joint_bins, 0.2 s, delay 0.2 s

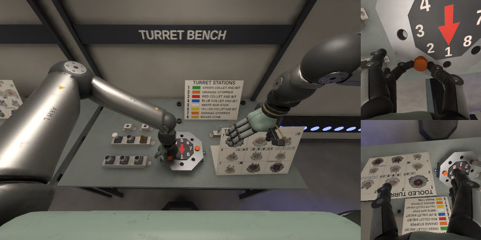R joints 141 56 -123 138 -78 25 77, 373 -265 354, 0 0 -100, 0 100 0, 126, tips 0 -75 145, 23 74 147, 0 74 147, -23 74 147. L joints 97 12 -126 113 -57 -8 -100, 407 56 97, 3 2 -100, -28 -96 -2, 24, tips 0 21 144, 23 -78 145, 0 -21 146, -23 -78 145. Torso joints 849. Base. Head 0 50. Camera 132 -2 751, 64 0 -77, 0 -100 0

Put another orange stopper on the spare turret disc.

128 128 128 128 128 128 128 255 128 128 128 128 128 128 128 128 128 128 128 128 126 127 127 126 129 127 127 18 128 128 128 128 128 128 128 128 128 128 128 128 128 128 128 128 128 128
